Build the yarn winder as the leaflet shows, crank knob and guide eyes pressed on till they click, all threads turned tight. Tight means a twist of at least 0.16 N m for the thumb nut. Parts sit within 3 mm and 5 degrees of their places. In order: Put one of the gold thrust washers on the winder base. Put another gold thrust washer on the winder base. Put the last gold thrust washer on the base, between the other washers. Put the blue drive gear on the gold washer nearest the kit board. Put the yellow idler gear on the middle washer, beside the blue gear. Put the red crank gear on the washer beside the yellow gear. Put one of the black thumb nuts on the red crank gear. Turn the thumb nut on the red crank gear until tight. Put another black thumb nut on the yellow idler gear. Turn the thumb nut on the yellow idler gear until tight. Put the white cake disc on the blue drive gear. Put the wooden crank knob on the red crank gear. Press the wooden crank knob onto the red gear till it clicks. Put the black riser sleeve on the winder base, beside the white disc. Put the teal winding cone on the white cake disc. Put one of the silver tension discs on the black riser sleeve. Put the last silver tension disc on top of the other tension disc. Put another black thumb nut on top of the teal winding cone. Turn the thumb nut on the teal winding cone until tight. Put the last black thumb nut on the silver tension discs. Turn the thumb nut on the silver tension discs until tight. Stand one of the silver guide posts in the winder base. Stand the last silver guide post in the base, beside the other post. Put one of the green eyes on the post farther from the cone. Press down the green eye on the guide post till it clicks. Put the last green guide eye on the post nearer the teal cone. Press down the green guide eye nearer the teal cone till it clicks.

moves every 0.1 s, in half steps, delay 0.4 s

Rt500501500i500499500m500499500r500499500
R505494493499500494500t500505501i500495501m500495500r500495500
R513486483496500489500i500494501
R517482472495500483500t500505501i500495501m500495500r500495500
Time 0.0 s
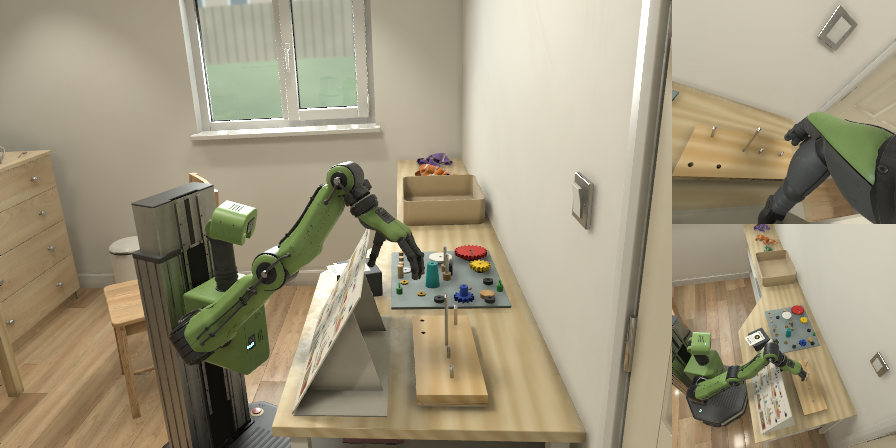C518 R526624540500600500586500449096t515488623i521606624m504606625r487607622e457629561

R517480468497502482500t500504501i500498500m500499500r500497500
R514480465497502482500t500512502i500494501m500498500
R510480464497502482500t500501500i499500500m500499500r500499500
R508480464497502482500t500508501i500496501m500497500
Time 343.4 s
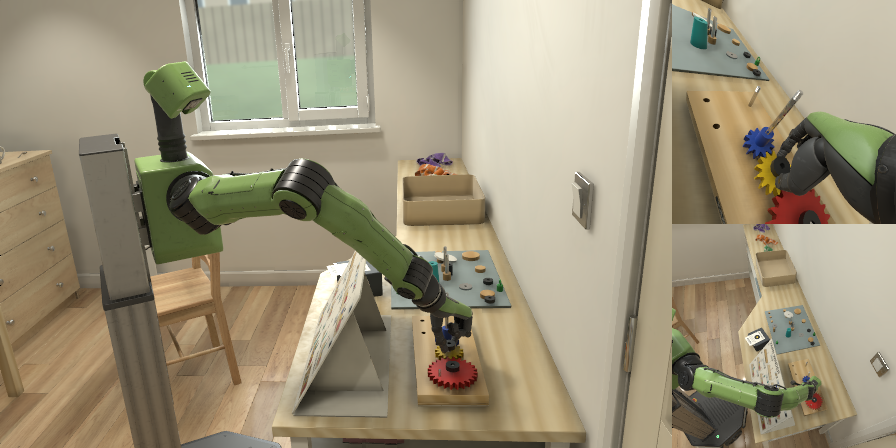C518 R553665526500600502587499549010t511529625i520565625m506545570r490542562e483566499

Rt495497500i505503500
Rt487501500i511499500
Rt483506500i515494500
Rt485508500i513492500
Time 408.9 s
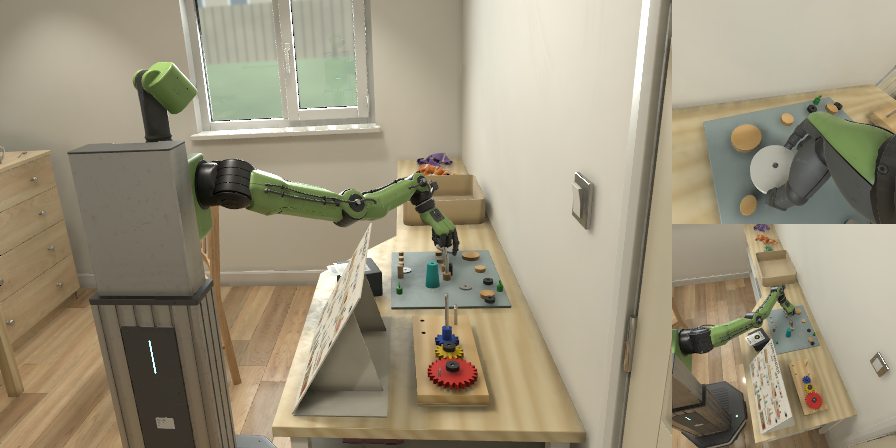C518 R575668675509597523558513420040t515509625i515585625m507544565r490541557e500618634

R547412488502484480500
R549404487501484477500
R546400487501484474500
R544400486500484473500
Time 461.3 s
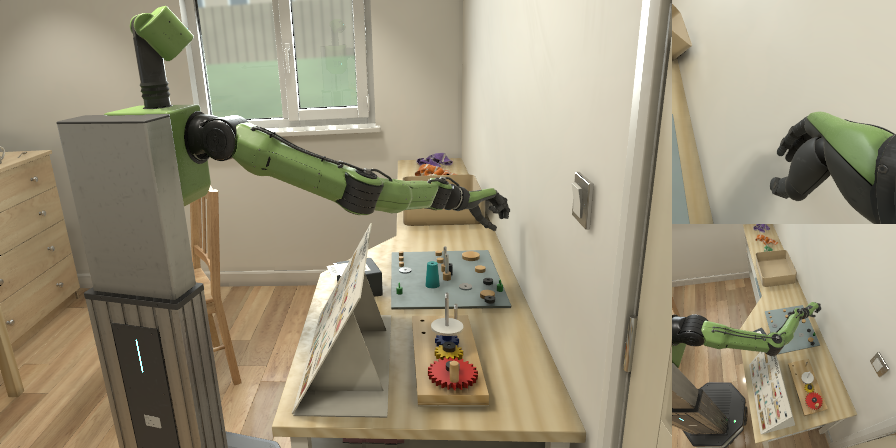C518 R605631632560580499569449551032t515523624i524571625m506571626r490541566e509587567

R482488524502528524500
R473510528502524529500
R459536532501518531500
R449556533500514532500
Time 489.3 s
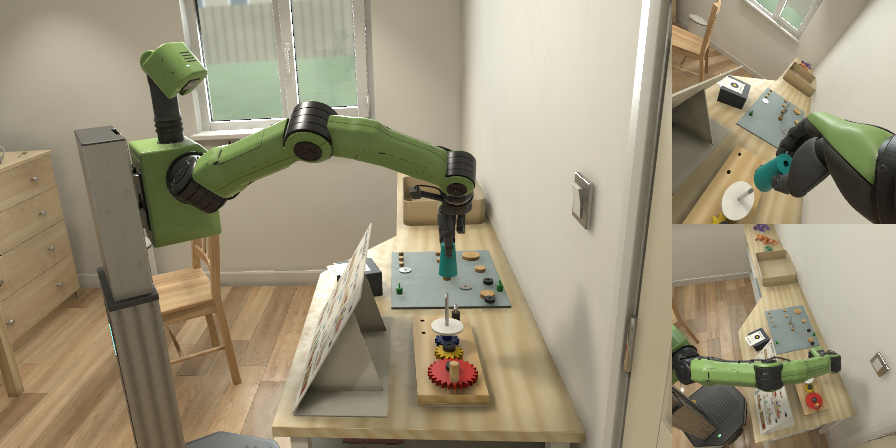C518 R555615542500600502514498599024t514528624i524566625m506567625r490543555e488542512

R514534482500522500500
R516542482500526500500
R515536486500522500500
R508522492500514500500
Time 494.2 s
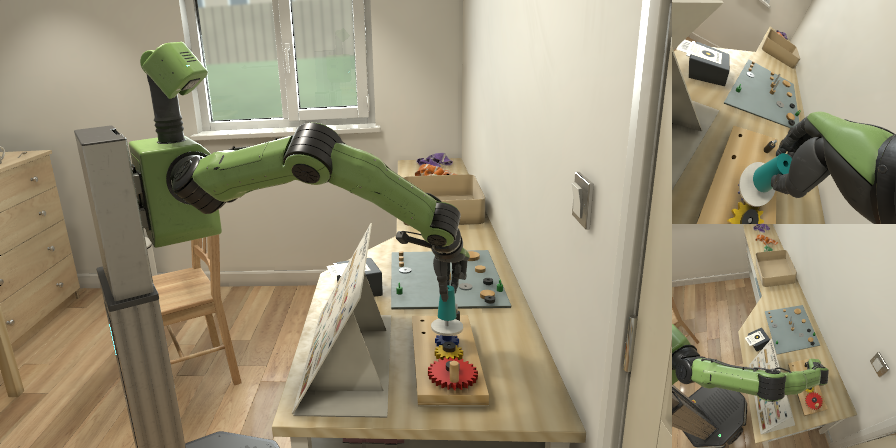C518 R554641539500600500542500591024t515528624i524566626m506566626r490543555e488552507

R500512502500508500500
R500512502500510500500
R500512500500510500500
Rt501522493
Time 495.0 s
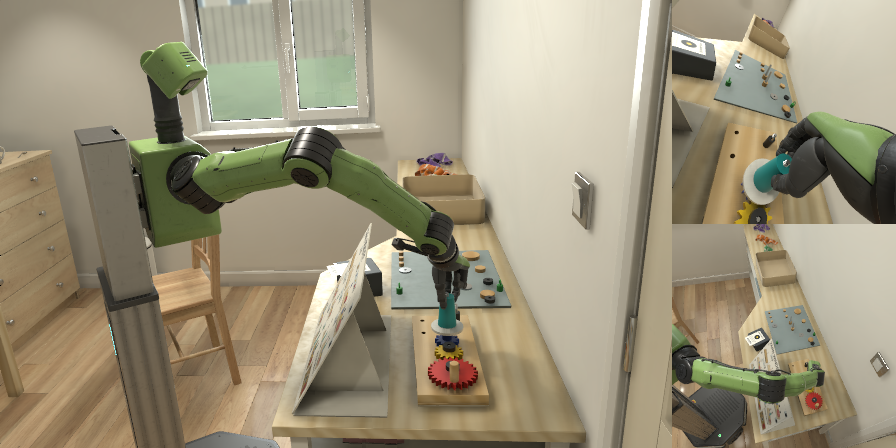C518 R554645539500600500553500585024t515527624i524566626m506566626r490543555e488553506

Rt500499500i500501500m500501500
Rt500498500i500502500m500502500
Rt500497500i499503500m500503500
Rt500497500i500504500m500504500
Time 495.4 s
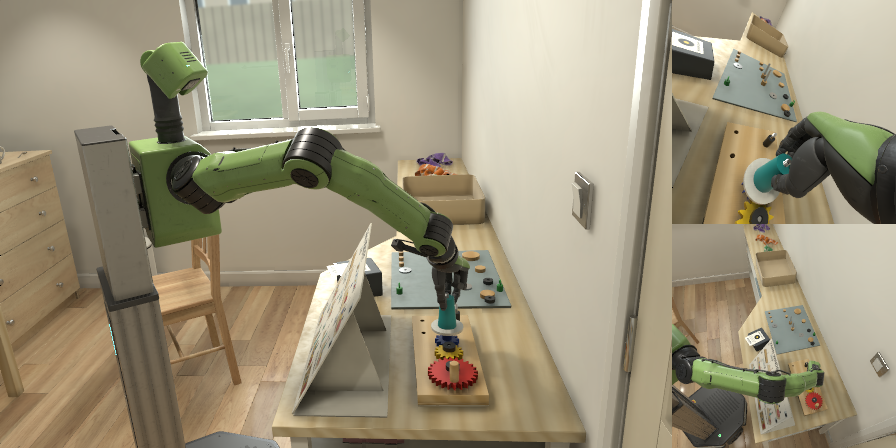C518 R554645539500600500553500585024t515527624i524566626m506566626r490543555e488553506

Rt500494500i500506500m500506500r500498505
Rt500496500r500498507
Rr500498508
Rr500499505
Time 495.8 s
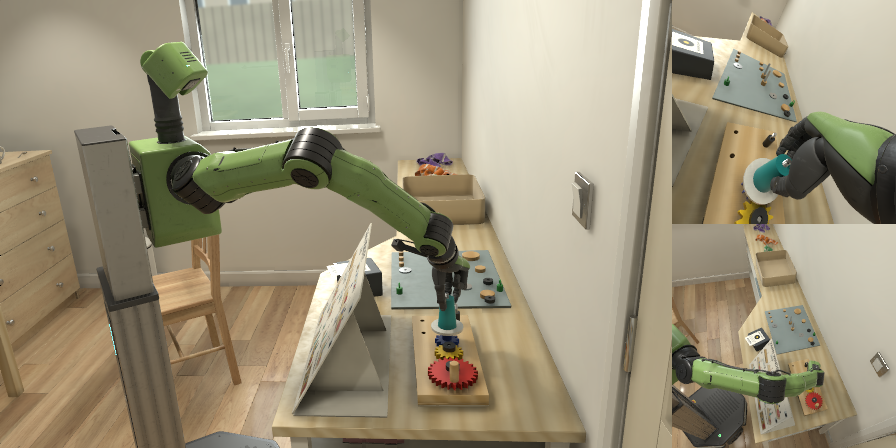C518 R554645539500600500553500585030t515524625i524569625m506569626r490543555e488553506

R498498500500498500500r500500503
R498482500500486500500r500500502
R500462500500472500500
R500444502500464500500
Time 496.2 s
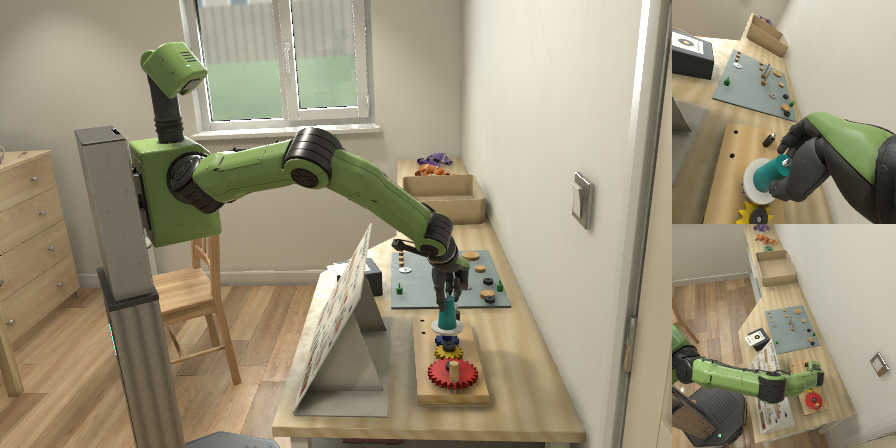C518 R554645539500600500553500585040t514520625i524574625m506575626r490540563e488553506

R500438502500462500500m500499500
R500440500500466500500
R498448500500472500500
R498468500
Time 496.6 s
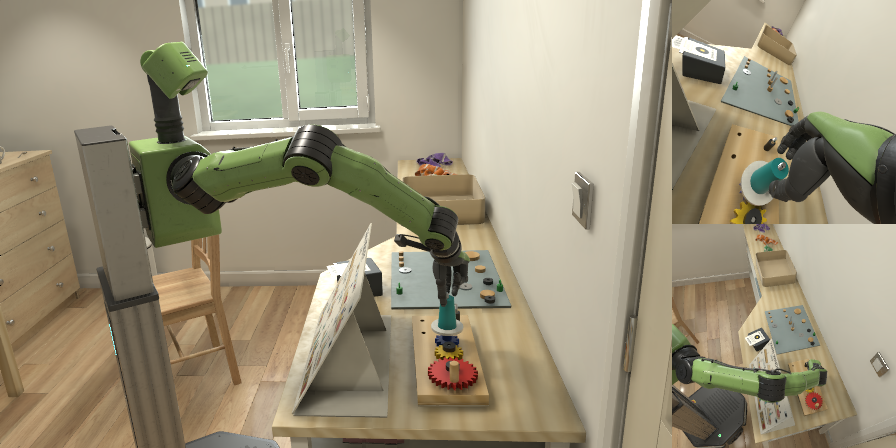C518 R554640539500600500542500591040t514520625i524574625m506575626r490540566e488552506

R498488500500494500500
hold
hold
R500500500
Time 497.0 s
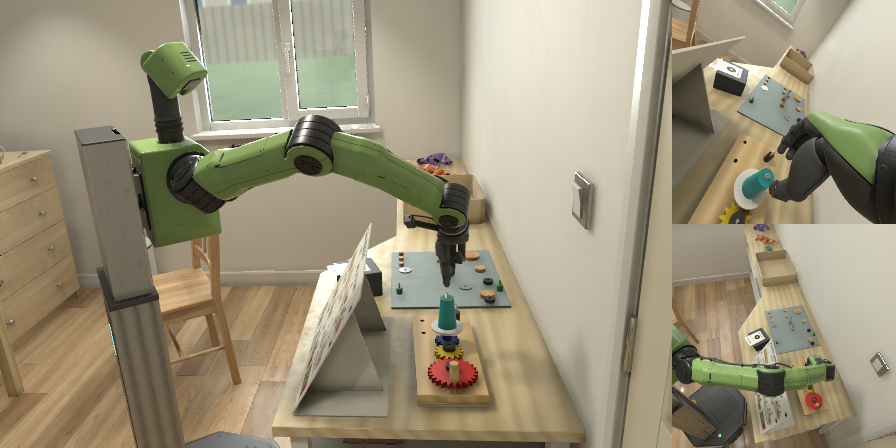C518 R554629540500600500521500598040t514519625i524574625m506574626r490540566e489548509

hold
B500500502
B500500509
B500500519
B500500531
R501500504 B500500541
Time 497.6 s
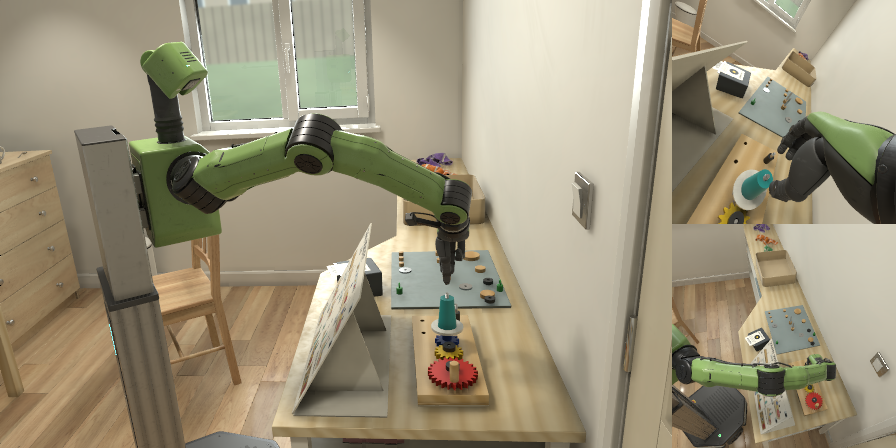C518 R554629540500600500520500598040t514519625i524574625m506574626r490540566e489548510

B501500550
R499498504 B501500558
B501500566
B500500573
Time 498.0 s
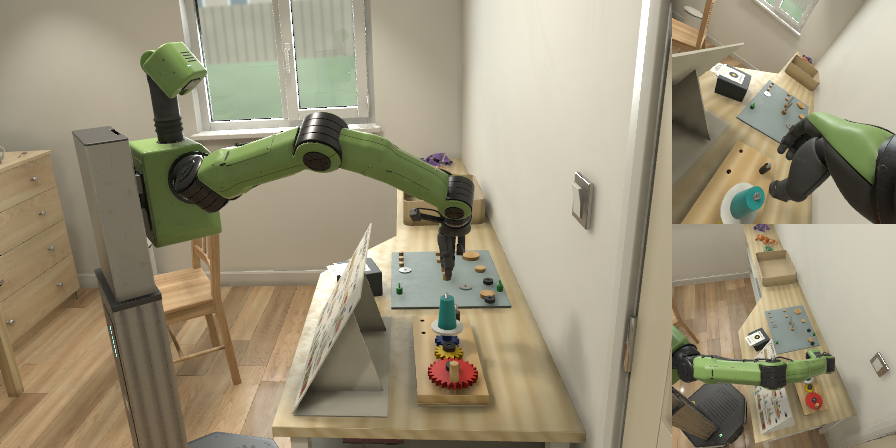C518 R556629550500600500514500599040t514519625i524574625m506574626r490540566e492548515

R498500502 B500500578
B501500581
B501500584
B501500586
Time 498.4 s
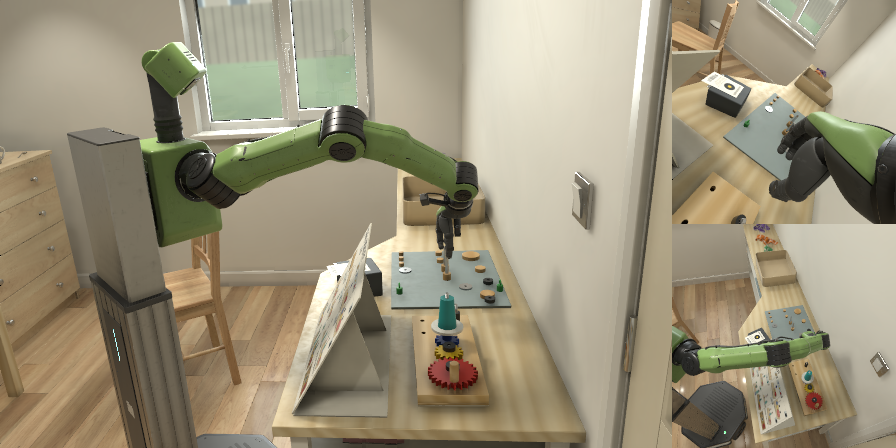C518 R560628580500600500497500600040t514519625i524574625m506574626r490540566e502548532

B501500586
B501500585
B501500581
B500500578
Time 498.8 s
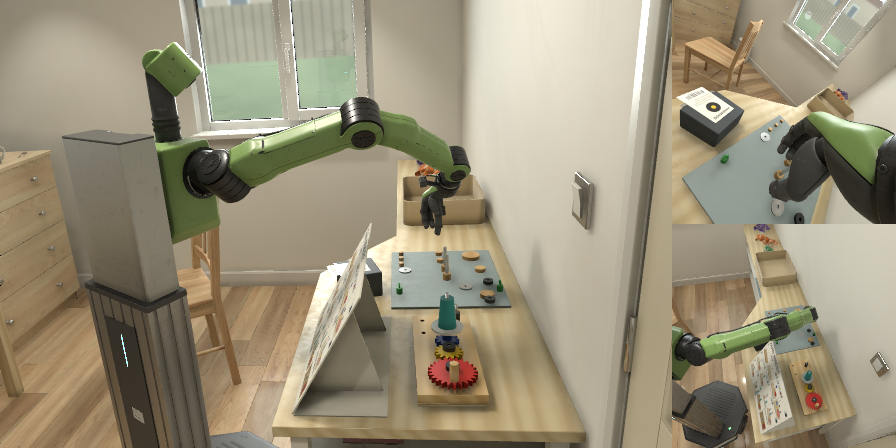C518 R556629620500600500474500597040t514519625i524574625m506574626r490540566e511547560

B500500572
B500500566
B501500559
B501500550
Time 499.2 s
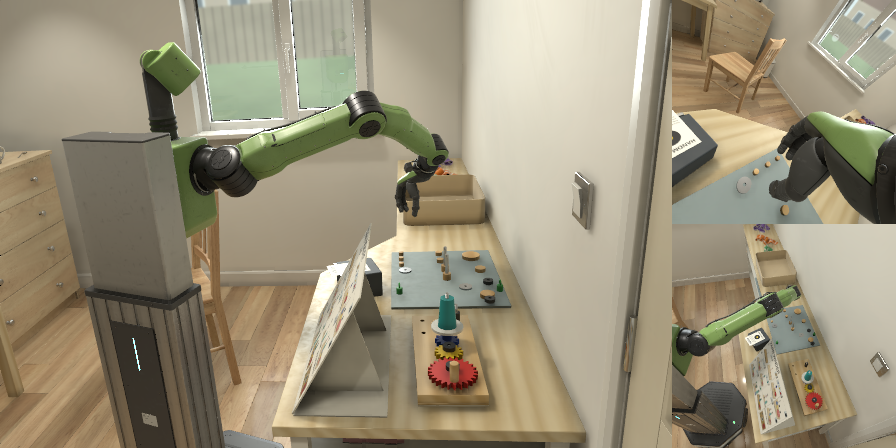C518 R543629660500600500452500588040t514519625i524574625m506574626r490540566e513547591

R501500498 B501500541
B500500530
R503498497 B500500520
B500500510
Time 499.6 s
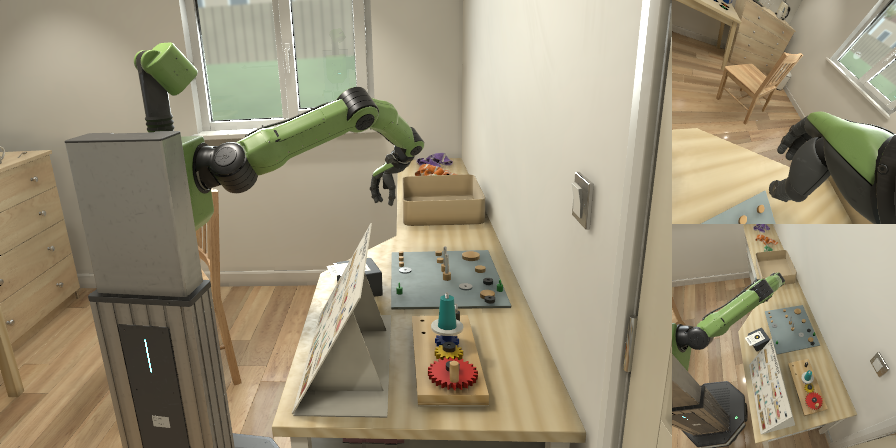C518 R527629687500600500437500577040t514519625i524574625m506574626r490540566e510547615

R503500497 B504500503
B512500501
B523500502
B533500504
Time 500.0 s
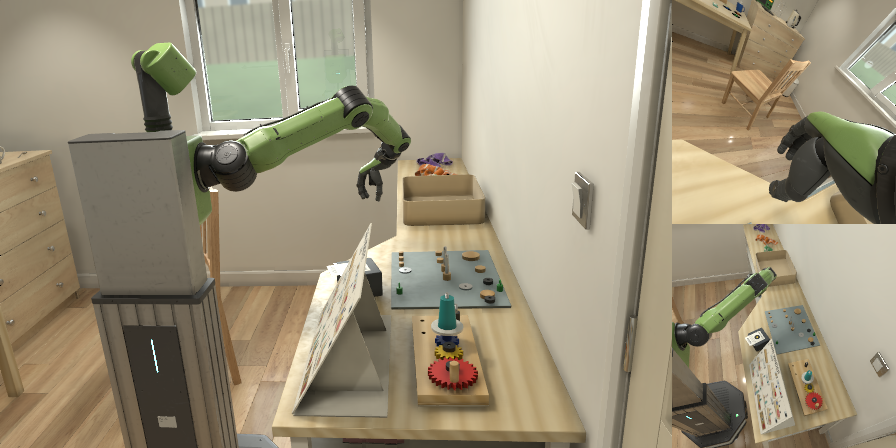C518 R519628698500600500430500572040t514519625i524575625m506574626r490540566e506548628

B542500507
B551500508
B558501509
B564501510
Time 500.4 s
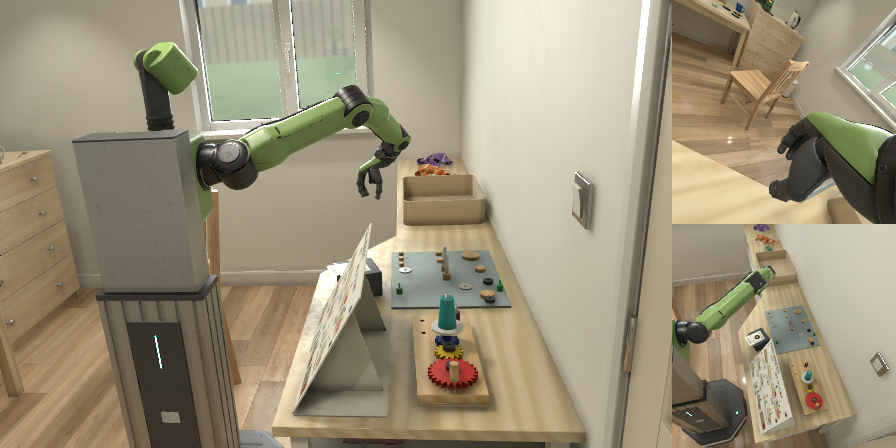C518 R519628704500600501430499572040t514519625i524575625m506574626r490540566e507548632

B568501510
B572501509
B574501510
R499500501 B573501510
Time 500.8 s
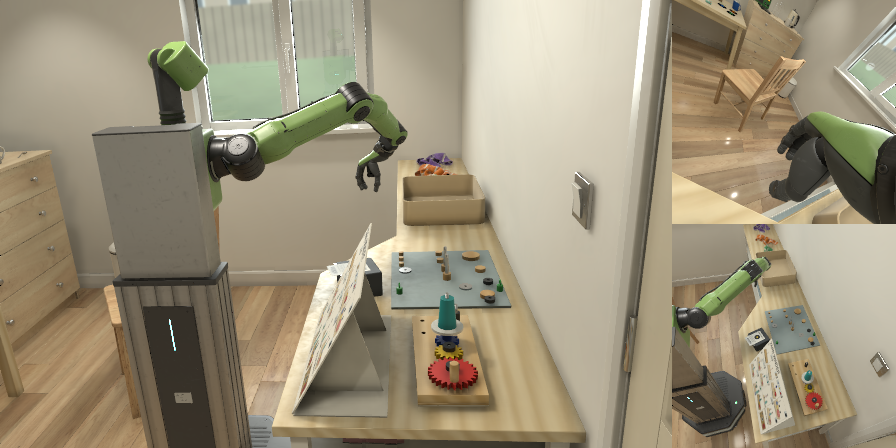C518 R519628728500600501429499570040t514519625i524575625m506574626r490540566e508548654

B571501509
B567500509
B562500508
B556500508
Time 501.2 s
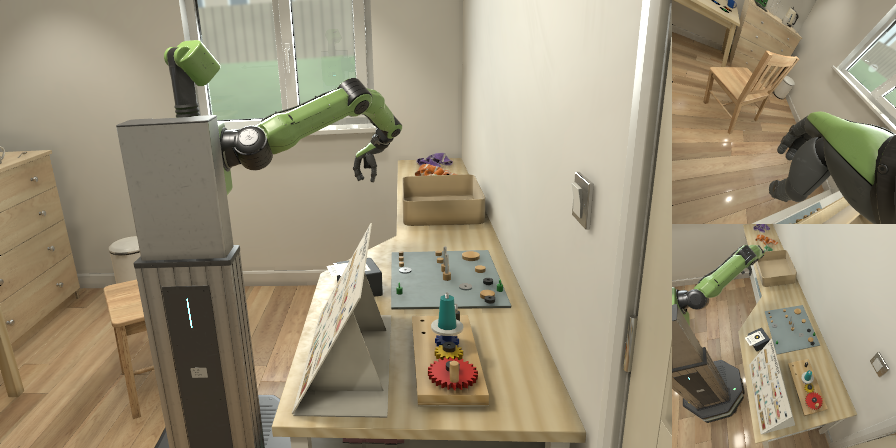C518 R517629762500600500427500568040t514519625i524575625m506574626r490540566e509548687

B549500509
B540500507
B531500505
B520500503
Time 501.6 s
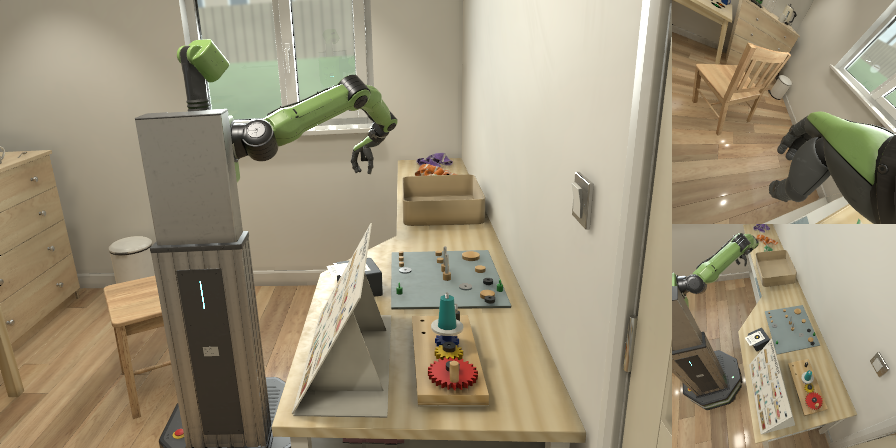C518 R515629792500600500425500566040t514519625i524575625m506574626r490540566e509548717

B510500501
B503500497
B502500489
B504500478
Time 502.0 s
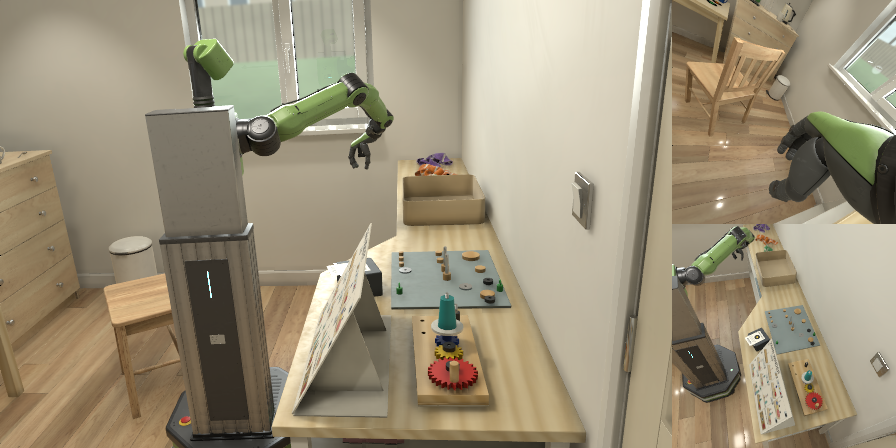C518 R513629811500600500424500565040t514519625i524575625m506574626r490540566e508548739

B507500467
R503502500 B509500457
B511500449
B513499441
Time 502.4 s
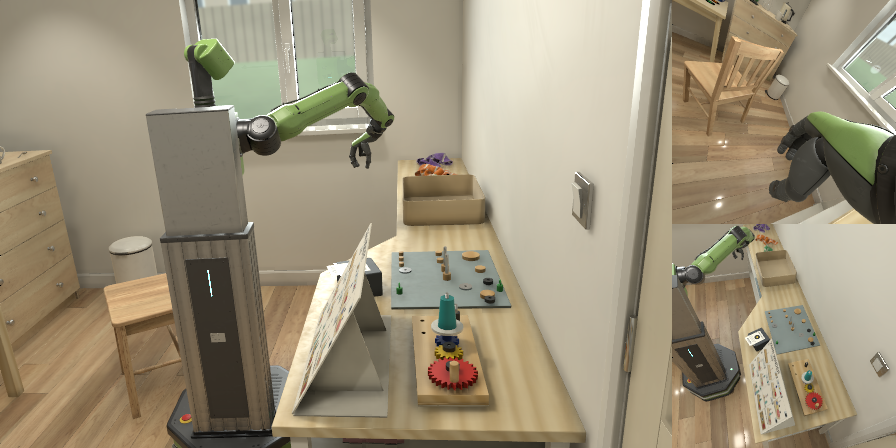C518 R515628809500600500425500566040t514519625i524575625m506574626r490540566e508548739

R501498498 B515499434
B516499427
B517499423
B518499419
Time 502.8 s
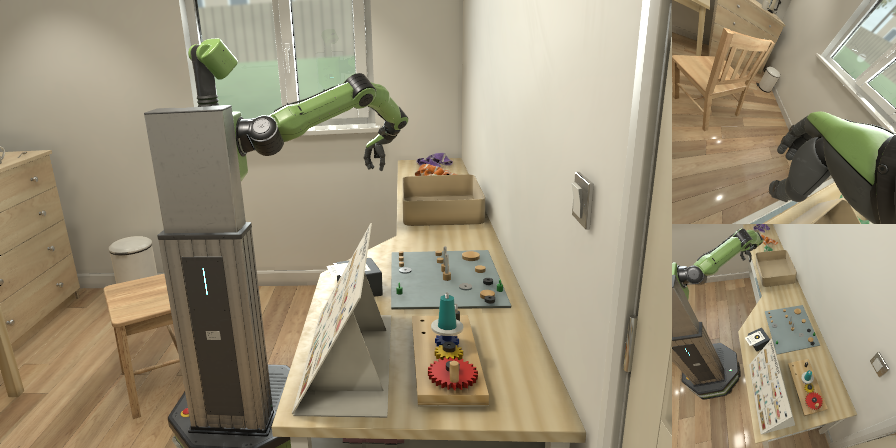C518 R533629794500600500435500576040t514519625i524575625m506574626r490540566e516548725

R499500497 B519499416
B519499414
B519498413
R500500500 B518498413
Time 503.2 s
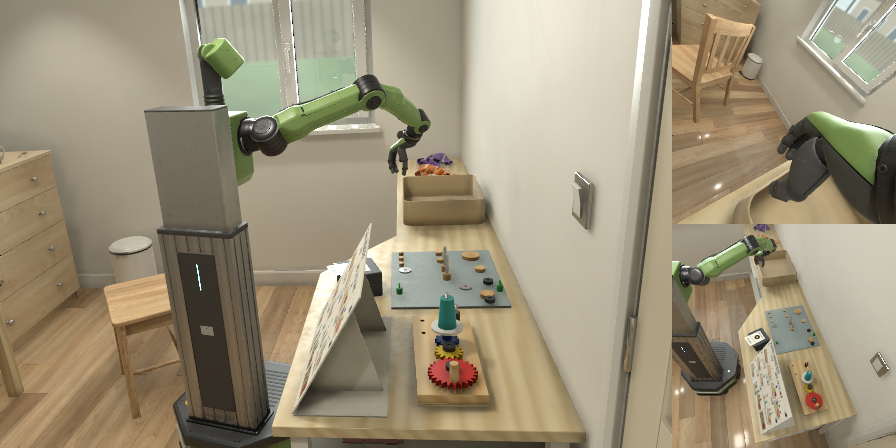C518 R551629773500600500451500587040t514519625i524575625m506574626r490540566e521548710

R500500500500502500500 B518498415
B518499420
B517499425
B515499431
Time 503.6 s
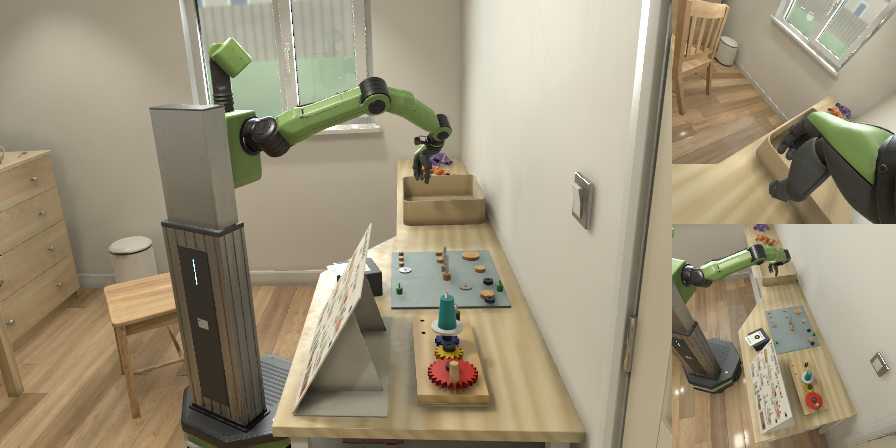C518 R569629739500600500473500596040t514519625i524575625m506574626r490540566e524548687

R498498502 B514499436
B512499444
B510499453
B508499463
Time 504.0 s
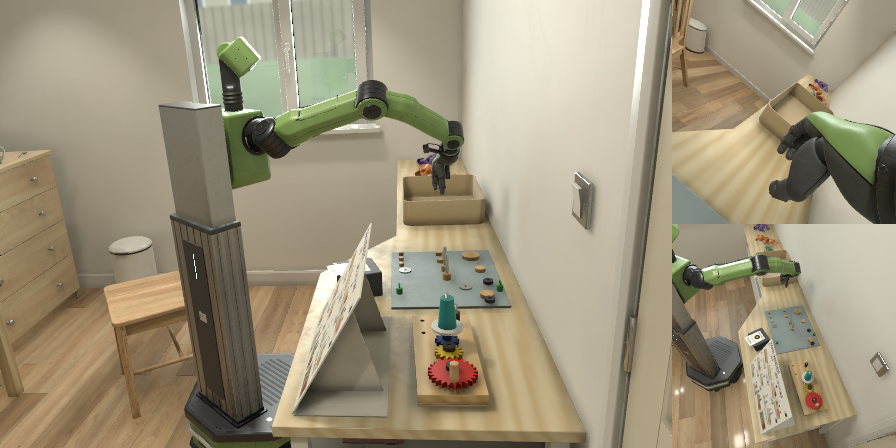C518 R577629706500600500496500600040t514519625i524575625m506574626r490540566e522548664

B507499472
R499500504 B504500482
B502500492
R499498504498498500500
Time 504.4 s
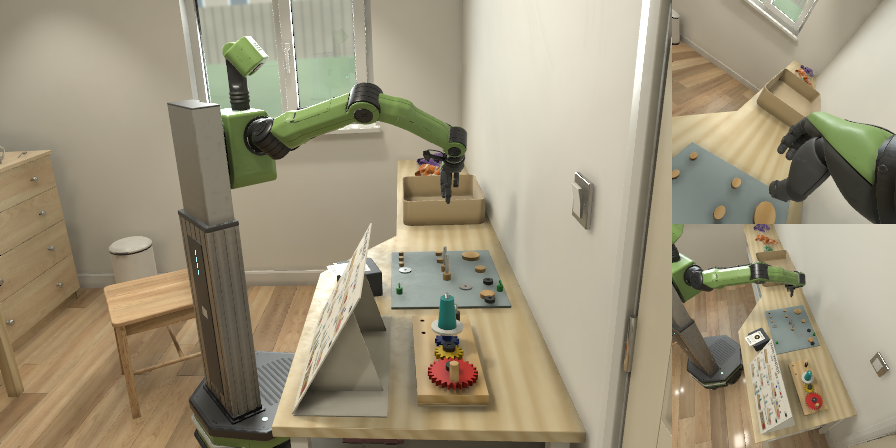C518 R578629682500600501511499599040t514519625i524575625m506574626r490540566e516548648

hold
hold
hold
hold
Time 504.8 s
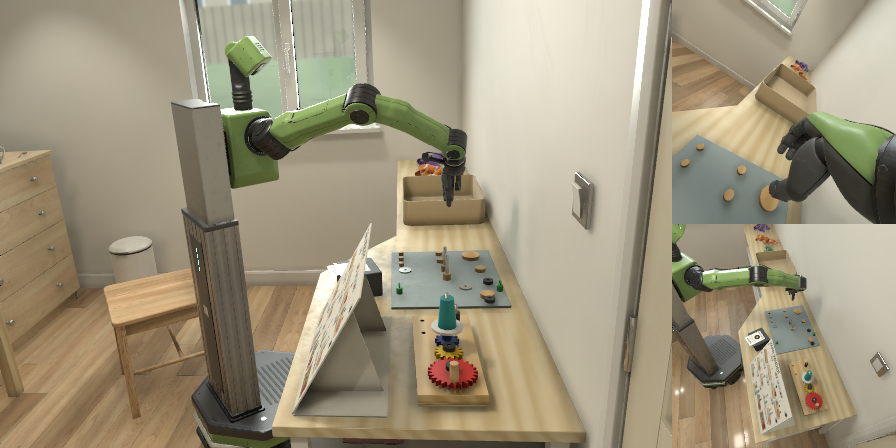C518 R578629676500600500515500599040t514519625i524575625m506574626r490540566e514548643

Rt500499500i499501500
Rt500493501i498508502m499493497
Rt500483501i495519501m499477480
Rt501474500i495526499m499471460
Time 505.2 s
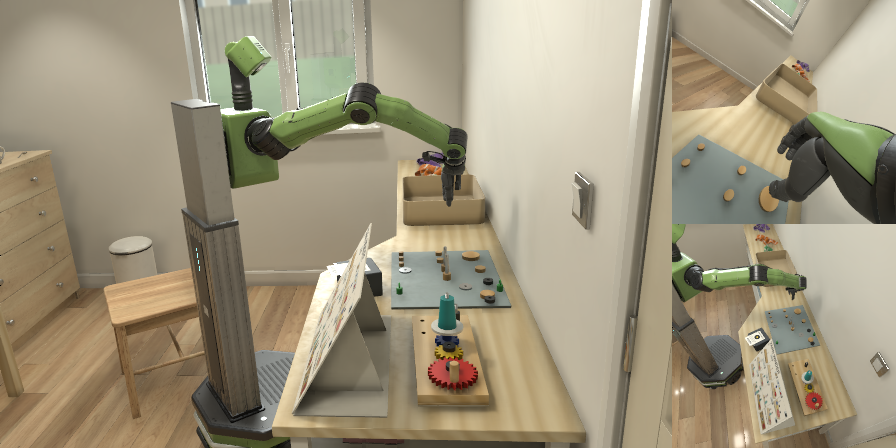C518 R578629676500600500515500599040t514519625i524575625m506574626r490540566e515548644

Rt501476498i494522497m500481460
Rm501494472
Rt500494498i497504498m501498490
Rm500499494
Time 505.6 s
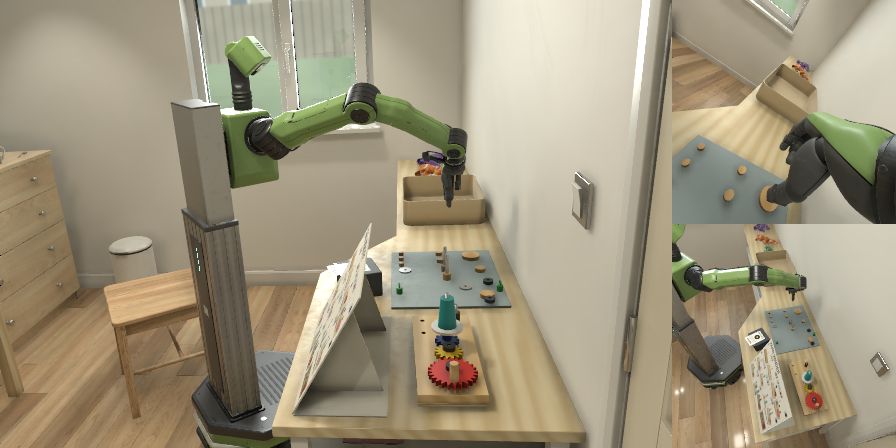C518 R578629676500600500515500599054t515503626i520594627m505550604r490540566e515548644

hold
hold
hold
hold
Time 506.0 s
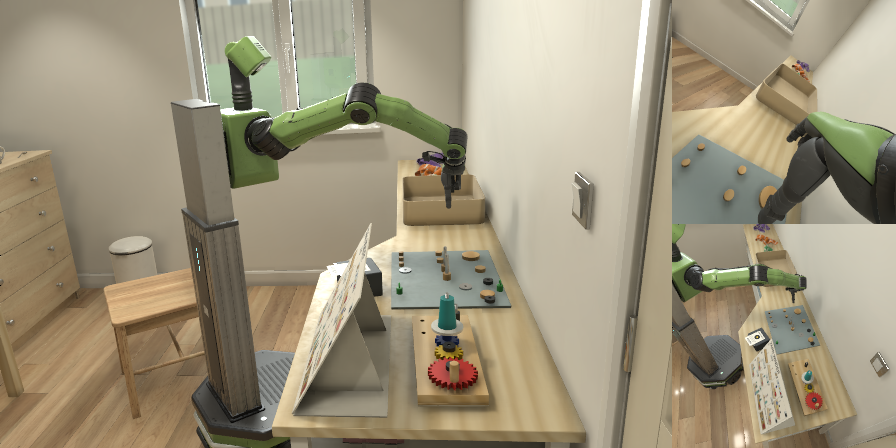C518 R578629676500600500515500599070t515489623i516605624m506543578r490540566e515548644

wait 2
R498502498t500502501i500498501
R488514490503506506500t500514501i500485501
R477530478509512513500t500516500i500482497
R469544467512518518500t500513498i500486495
R465548464512520518500t500509493i501487483
R463552464512522520500t500511486i500493489
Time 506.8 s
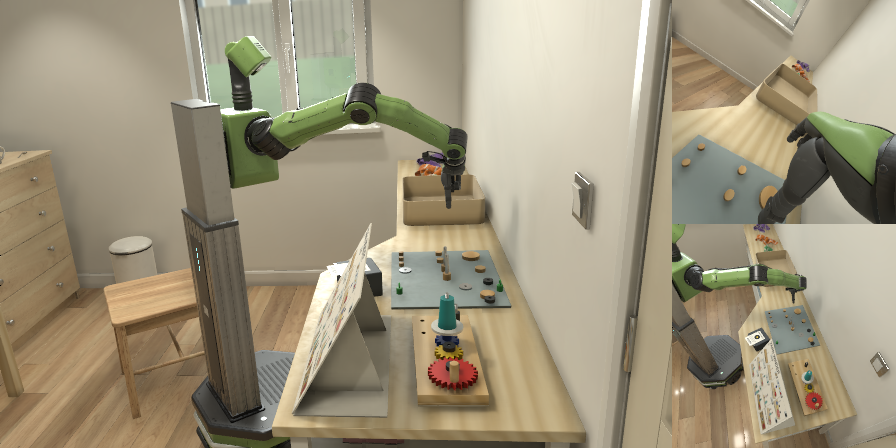C518 R578629676499600500515500599070t515489623i515604624m506543575r490540566e515548644

R461556465512522518500t501510485i500497492
R461558467510524519500t500504492i500499497
R459562469510524519500t499500499i500499499
R458564471507526517500t500504500i501494498m501500498r500500499
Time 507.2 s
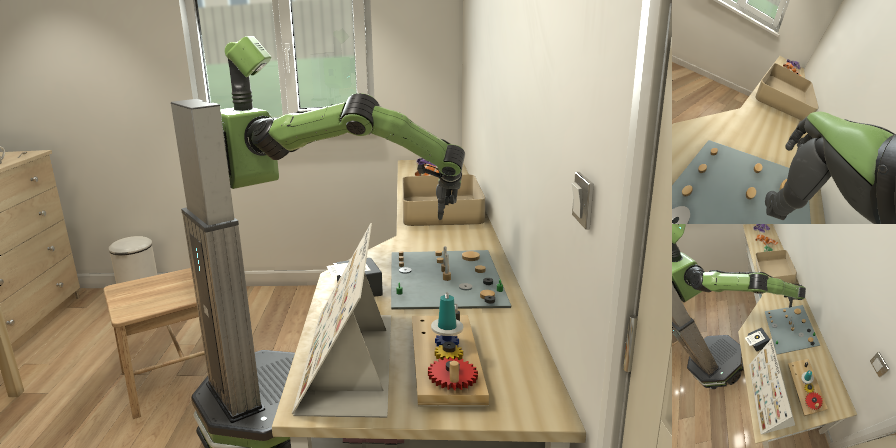C518 R571638670488599509528495596039t515508620i516580613m506543575r490540566e512554637

R456568474507526515500t500502499i500498500m501500500r500500501
R457570478505528513500t501507498i501495499m500500498r500500498
R456572482502528512500t500499498i499503499m500500501r500500501
R459568486502526510500
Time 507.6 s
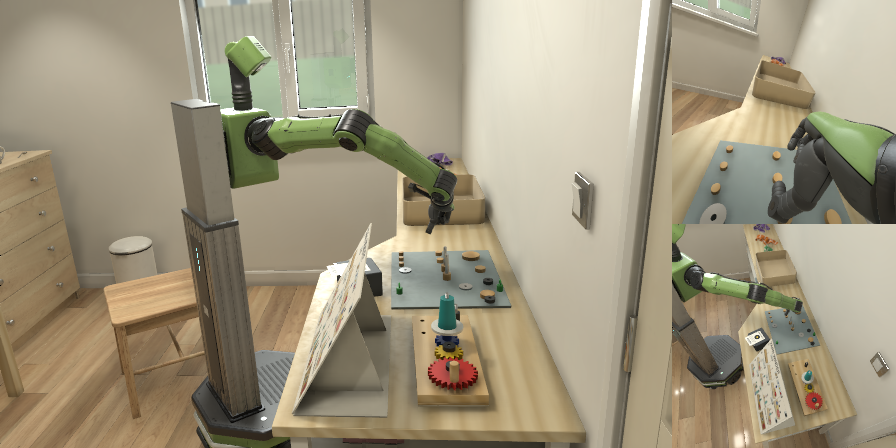C518 R562650664477596519545493589031t515514610i516578609m506543574r490540566e508563629

R461562487500524508500i500503500
R463554489499522506500i500501500
R468546492497518507500
R475536495497514505500
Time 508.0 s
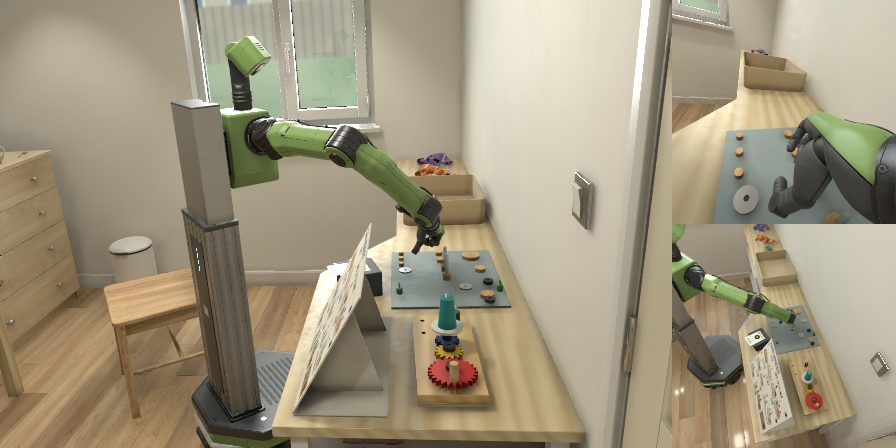C518 R553664659473592527562495579026t516518607i516576607m506543574r490540565e502572622

R479528496496510503500
R489516498498506500500
hold
hold
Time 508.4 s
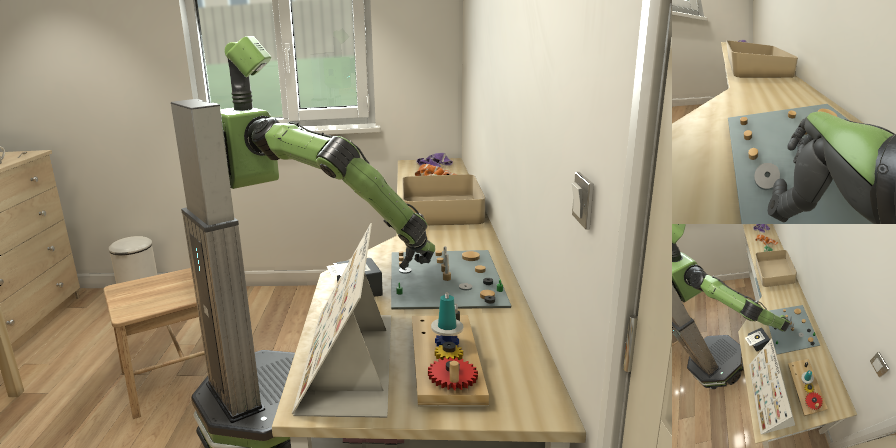C518 R546675657473591530573499569029t516516607i516578607m506543574r490540566e497578617

hold
R493502507500498500500
R489504514
R487506515500498500500
R488506512500500500500
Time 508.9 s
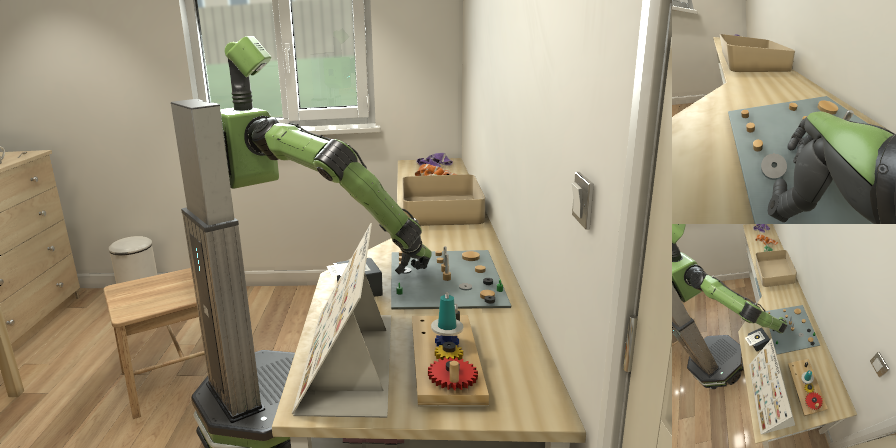C518 R544678657473591530575500566029t516516607i516578607m506543574r490540566e495580616

R493508507500506500500
R496510503500510500500
R498508500500510500500
R500506500500510500500
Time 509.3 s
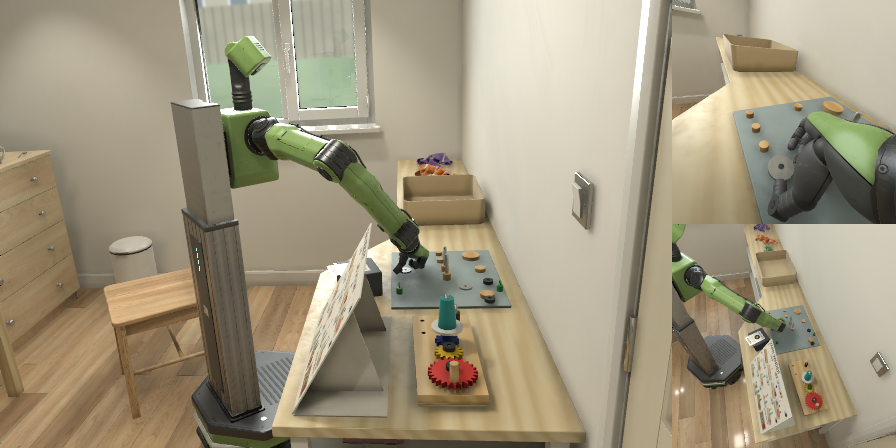C518 R542679659473591530574500567029t516516607i516578607m506543574r490540566e495580616

R500504500
hold
hold
Rt500504500i500496500
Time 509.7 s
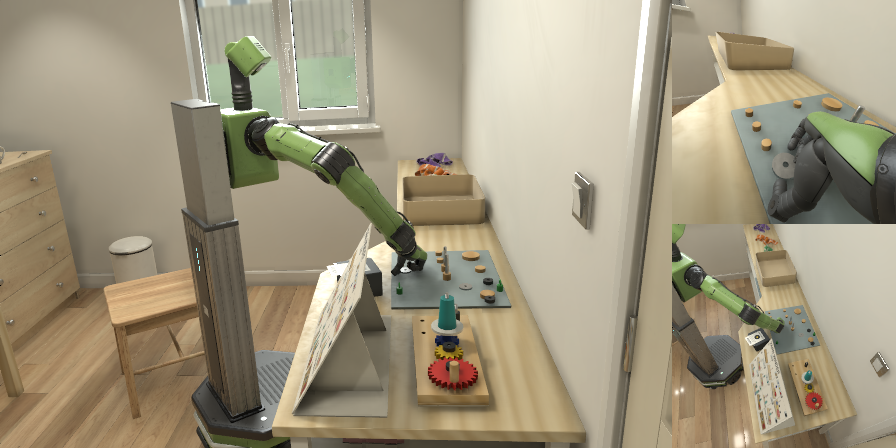C518 R541680660475591532578500562029t516516607i516578607m506543574r490540566e493581615

Rt500505499i500495500
hold
Rt500504500i500495500
hold
Ri500495501
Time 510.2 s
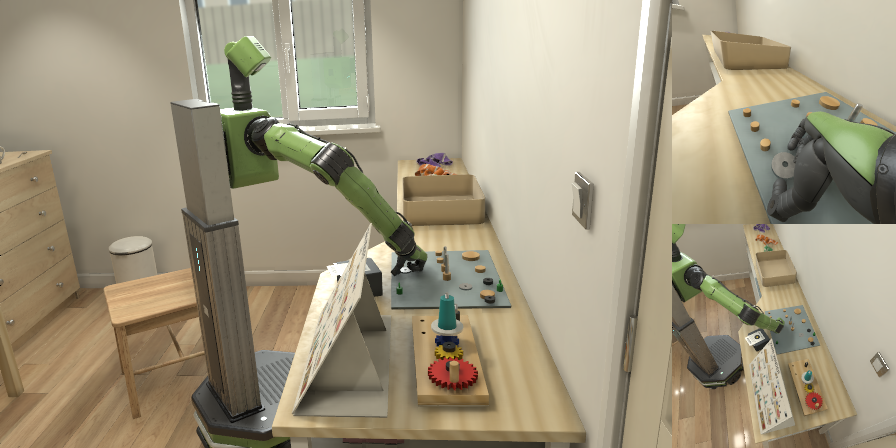C518 R541681660475591532579500561029t516516607i516577607m506543574r490540566e493582614

Rt500502500i500495500
Ri500495500
Ri500499499
Rt500504499i501497498m500500498r500500498
